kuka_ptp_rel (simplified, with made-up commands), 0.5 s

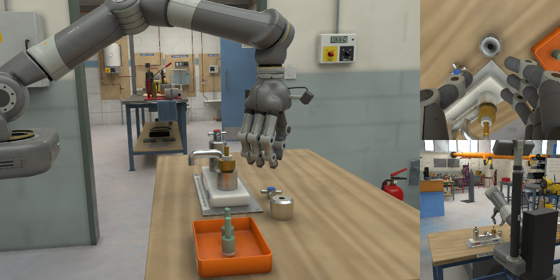R joints -10 53 -55 75 18 88 74, 669 -237 149, -1 1 -100, -83 -56 0, 56, tips 0 -41 176, 30 31 178, 0 39 179, -30 31 178. Torso joints 791. Camera 304 -1018 349, 27 95 -19, 96 -28 -3

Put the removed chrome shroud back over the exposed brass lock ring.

PTP_REL {A1 8.68, A2 2.99, A3 11.71, A4 -4.96, A5 -2.88, A6 -7.28, A7 -31.07}
